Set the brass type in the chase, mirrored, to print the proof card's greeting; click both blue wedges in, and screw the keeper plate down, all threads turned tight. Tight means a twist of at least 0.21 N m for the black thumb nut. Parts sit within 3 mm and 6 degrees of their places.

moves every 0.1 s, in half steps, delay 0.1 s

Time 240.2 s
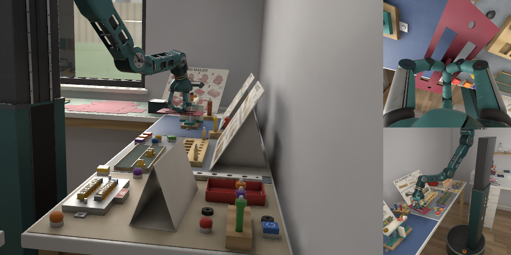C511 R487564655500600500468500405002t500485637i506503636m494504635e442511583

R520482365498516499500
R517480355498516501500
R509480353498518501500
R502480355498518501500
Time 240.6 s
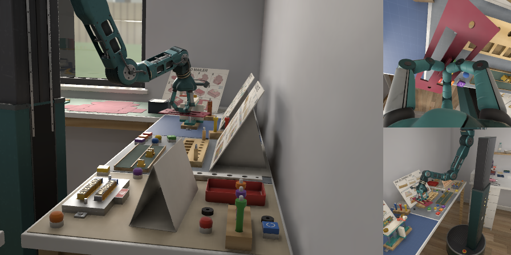C511 R491560627500600500458500409002t500485637i506503636m494504635e436520566

R496480356498520501500
R492480353498520501500
R488480354498520501500
R482480354498522501500
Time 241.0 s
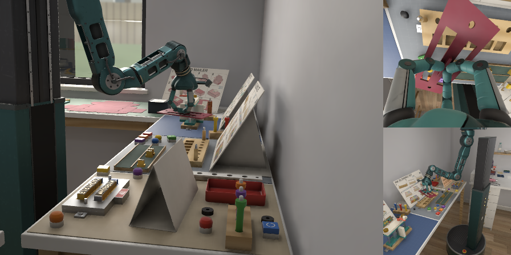C511 R490556597500600500446500416002t500485637i506503635m494504635e427525552

R477480357498526501500
R475480356498528501500
R474480358496528501500
R473480356498530501500
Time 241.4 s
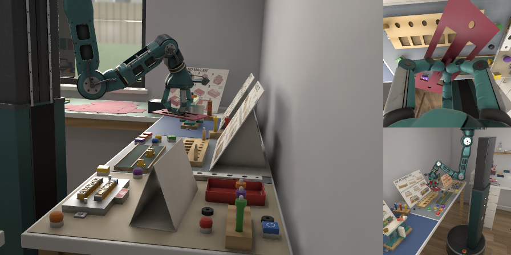C511 R486551568499600500431500427002t500485637i506503635m494504635e416527544

R473482356498534501500
R473482356498536501500
R473484356497536503500
R473486356497536503500
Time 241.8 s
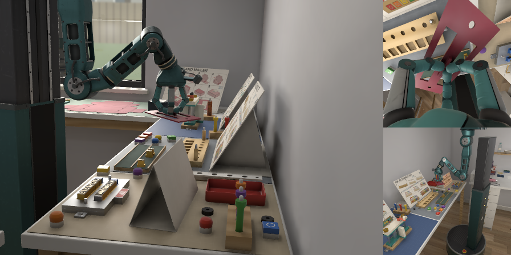C511 R480548538499600500416499446002t500485637i506503635m494504635e413527543

R469492357497538503500
R462498357497538503500
R455510368498536501500
R451524377498534501500
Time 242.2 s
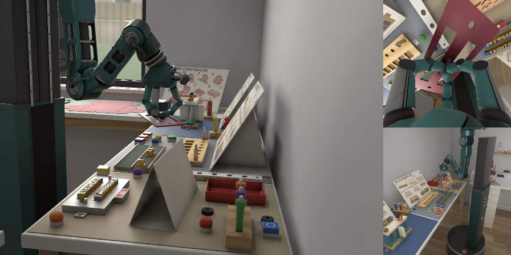C511 R472546509498600501405498470002t500485637i506503635m494504635e416527539

R445540390497530503500
R439552398497528503500
R429570410498528501500
R421584418498528501500
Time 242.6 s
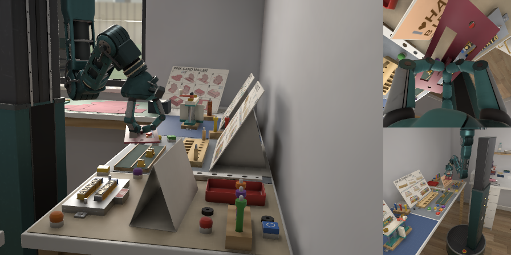C511 R460555488497600501400497491002t500485637i506503635m494504635e414526537

R418586434498526501500
R421580449498524501500
R436568468498518501500
R457554484498512501500
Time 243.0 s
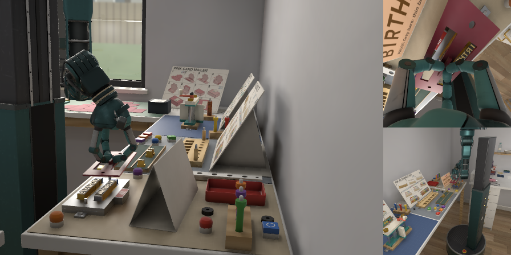C511 R444572475497600501400497509002t500485637i506503635m494504635e412527539

R479540492
R492526498
hold
R500502500
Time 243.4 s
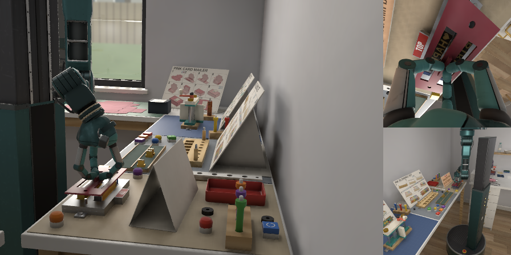C511 R440579474496600501401496512002t500485637i506503635m494504635e411527540

hold
R500500500
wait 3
R500504500501500502500
R500508500
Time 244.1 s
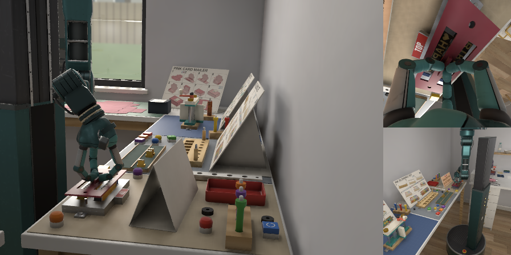C511 R440580474496600501401496512002t500485637i506503635m494504635e411527540

R500508500501498502500
R500506500
R500506500
R500506500
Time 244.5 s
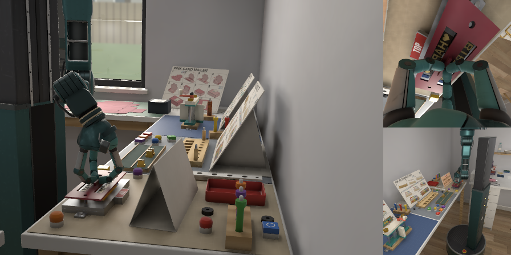C511 R440581474494600502401494511002t500485637i506503635m494504635e411527540

R500504500
R500504500
R500504500
R500504500
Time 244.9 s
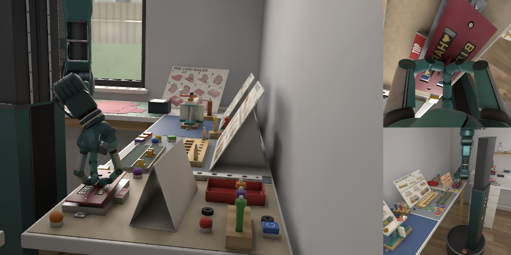C511 R440582474495600502401494511002t500485637i506503635m494503635e411527539

R500504500
hold
hold
R500504500t500509494i491495492m509495492
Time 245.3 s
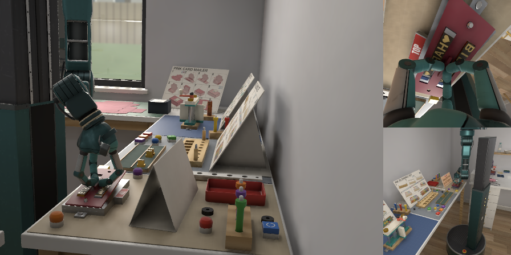C511 R440583474495600502401495511002t500485637i506503635m494503635e411527539

Rt500501500i499500500m501500500
Rt500499500i501500500m499500500
Rt500498500i502501500m499501500
Rt500498500m498501500
R499502502t500498500i501501500
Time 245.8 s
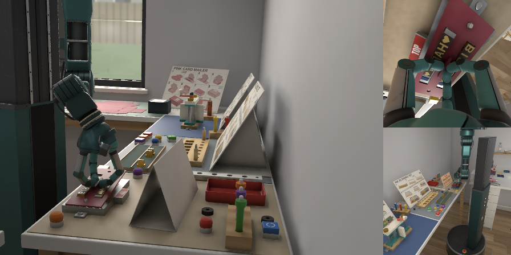C511 R440583474495600501401495511006t500484636i508504636m493504635e411527539

hold
R501500502t500498501
R502498501
R500496500t500498501
hold
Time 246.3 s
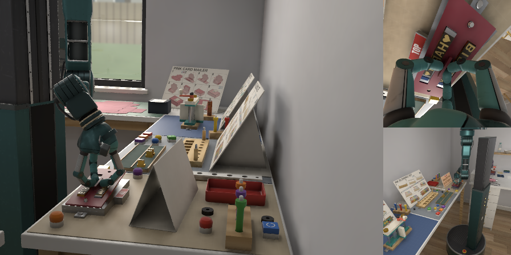C511 R440583474495600502401494511009t500482637i508505636m491505635e411527540

Rt500501500i501500500
Rt500503500i503502500m497502500
Rt500504500m497502501
Rt500503500i503502501m497502501
R500492500t500503500
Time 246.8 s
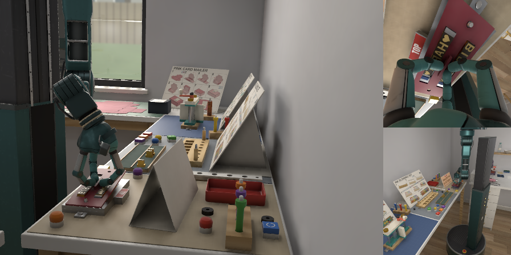C511 R440583474495600501401494511011t500484637i511506636m489506636e411527540

R500478500
R500468500t500502499
R500464500
R500468500
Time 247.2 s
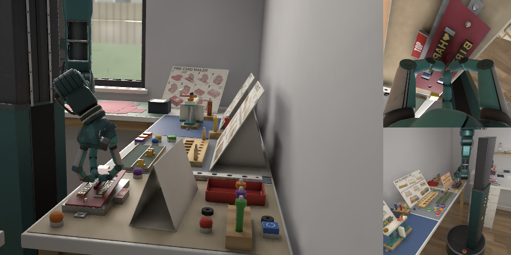C511 R440578474495600501401494511011t500486637i512507636m488507636e412527539

R500478500t500499500
R500488500
hold
hold
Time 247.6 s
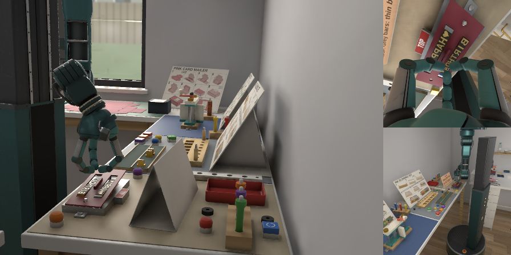C511 R440574474495600501401494511011t500485636i512507636m488507636e412527539

hold
hold
hold
R502512499t500497500i503502500m497502500
R504524499
